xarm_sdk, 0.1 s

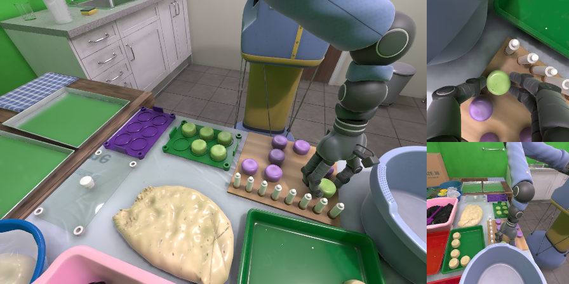R 756 171 39, 19 9 -98, 45 -89 0, 44, tips 0 -34 176, 15 33 178, -15 33 178. Camera 1119 -44 520, -66 -20 -72, -27 96 -2
arm.set_servo_cartesian([756.0, 170.6, 38.6, 179.9, -12.1, 27.0])
arm.set_gripper_position(246)
arm.move_thumb(0.0, -33.8, 176.5)
arm.move_index(15.2, 32.6, 178.1)
arm.move_middle(-15.2, 32.9, 178.2)

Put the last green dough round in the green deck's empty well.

arm.set_servo_cartesian([755.8, 169.0, 53.0, 179.9, -12.1, 26.9])
arm.set_gripper_position(158)
arm.move_thumb(0.0, -29.6, 175.8)
arm.move_index(15.2, 29.8, 178.0)
arm.move_middle(-15.2, 30.7, 178.0)
